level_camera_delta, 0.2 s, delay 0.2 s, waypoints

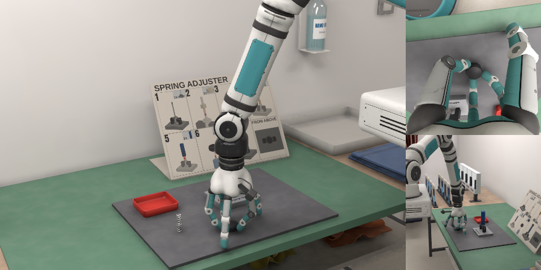R 58 630 1160, 0 100 0, -86 0 51, 30, tips 0 -22 146, 89 -29 145, 15 20 146, -13 18 146, -89 -29 145. Camera 1417, -1 33 94, 100 2 0

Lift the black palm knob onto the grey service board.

R500499500500502500501t500499500i500500500m501501500r500501500l499499500
